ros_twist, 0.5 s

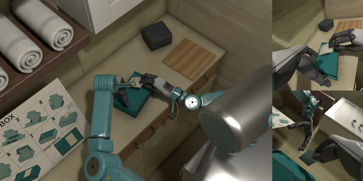R 527 -114 984, 88 23 -41, 40 11 91, 0, tips 15 42 124, 21 53 125, 4 53 125. L 539 -20 990, -29 -13 -95, -82 54 18, 96, tips 16 9 124, 21 -102 125, 4 -102 126. Base. Camera 30 366 2010, 40 -35 -84, -71 -71 -4

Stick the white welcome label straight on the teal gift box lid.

right_twist: {linear: {x: -0.011, y: -0.002, z: -0.065}, angular: {x: -0.04, y: 0.19, z: -0.08}}
right_gripper: {position: 0.000}
right_thumb: {thumb_x: 0.000, thumb_y: 0.000, thumb_z: 0.000}
right_index: {index_x: 0.000, index_y: 0.000, index_z: 0.000}
right_middle: {middle_x: -0.001, middle_y: 0.003, middle_z: 0.002}
left_twist: {linear: {x: 0.000, y: -0.101, z: -0.057}, angular: {x: 0.00, y: 0.00, z: -0.03}}
left_gripper: {position: 0.096}
left_thumb: {thumb_x: 0.000, thumb_y: 0.000, thumb_z: 0.000}
left_index: {index_x: 0.000, index_y: 0.000, index_z: 0.000}
left_middle: {middle_x: 0.000, middle_y: 0.000, middle_z: 0.000}
cmd_vel: {linear: {x: 0.000, y: 0.000}, angular: {z: 0.000}}
